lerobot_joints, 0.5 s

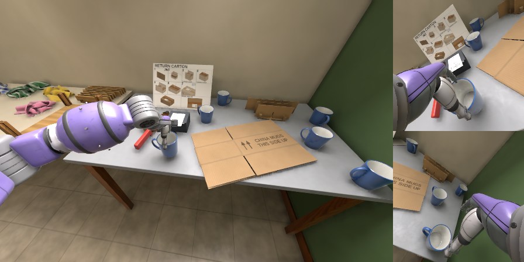R joints 125 76 -93 52 102 -60 -23, 532 -623 1003, 0 0 -100, 100 -7 0, 71, tips 15 -12 123, 15 106 123, 6 43 74, -10 40 66. L joints 92 50 -69 111 41 -78 64, 561 187 902, 0 0 -100, -99 -10 0, 56, tips 16 2 125, 15 -92 126, 6 -45 63, -10 -42 56. Torso joints 404. Base. Head 7 41. Camera 179 11 1291, 75 10 -66, 13 -99 0
{"right_j1.pos": 125.4, "right_j2.pos": 75.7, "right_j3.pos": -92.7, "right_j4.pos": 52.0, "right_j5.pos": 102.2, "right_j6.pos": -59.7, "right_j7.pos": -22.8, "right_grip.pos": 74, "right_thumb_x.pos": 15.1, "right_thumb_y.pos": -12.0, "right_thumb_z.pos": 122.9, "right_index_x.pos": 14.9, "right_index_y.pos": 105.6, "right_index_z.pos": 123.4, "right_middle_x.pos": 6.1, "right_middle_y.pos": 43.3, "right_middle_z.pos": 73.9, "right_ring_x.pos": -9.8, "right_ring_y.pos": 40.4, "right_ring_z.pos": 65.6, "left_j1.pos": 91.9, "left_j2.pos": 50.3, "left_j3.pos": -69.1, "left_j4.pos": 110.6, "left_j5.pos": 41.5, "left_j6.pos": -78.4, "left_j7.pos": 64.1, "left_grip.pos": 58, "left_thumb_x.pos": 15.5, "left_thumb_y.pos": 2.0, "left_thumb_z.pos": 125.5, "left_index_x.pos": 14.5, "left_index_y.pos": -92.4, "left_index_z.pos": 125.9, "left_middle_x.pos": 6.2, "left_middle_y.pos": -44.9, "left_middle_z.pos": 63.0, "left_ring_x.pos": -9.9, "left_ring_y.pos": -42.4, "left_ring_z.pos": 55.8, "t1.pos": 403.6, "forward.pos": 0.0, "left.pos": 0.0, "turn_left.pos": 0.0, "pan.pos": 7.5, "tilt.pos": 41.2}

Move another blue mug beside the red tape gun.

{"right_j1.pos": 125.4, "right_j2.pos": 75.6, "right_j3.pos": -92.7, "right_j4.pos": 52.0, "right_j5.pos": 102.1, "right_j6.pos": -59.8, "right_j7.pos": -22.8, "right_grip.pos": 74, "right_thumb_x.pos": 15.3, "right_thumb_y.pos": -11.8, "right_thumb_z.pos": 122.7, "right_index_x.pos": 14.9, "right_index_y.pos": 105.4, "right_index_z.pos": 123.4, "right_middle_x.pos": 6.1, "right_middle_y.pos": 43.7, "right_middle_z.pos": 73.3, "right_ring_x.pos": -9.8, "right_ring_y.pos": 40.5, "right_ring_z.pos": 65.6, "left_j1.pos": 90.7, "left_j2.pos": 54.2, "left_j3.pos": -69.1, "left_j4.pos": 112.1, "left_j5.pos": 38.2, "left_j6.pos": -86.1, "left_j7.pos": 77.9, "left_grip.pos": 42, "left_thumb_x.pos": 17.0, "left_thumb_y.pos": -35.7, "left_thumb_z.pos": 124.4, "left_index_x.pos": 18.1, "left_index_y.pos": -55.0, "left_index_z.pos": 122.9, "left_middle_x.pos": 6.2, "left_middle_y.pos": -44.5, "left_middle_z.pos": 63.0, "left_ring_x.pos": -9.8, "left_ring_y.pos": -41.6, "left_ring_z.pos": 56.3, "t1.pos": 403.3, "forward.pos": 0.0, "left.pos": -0.2, "turn_left.pos": 0.0, "pan.pos": 7.5, "tilt.pos": 41.2}
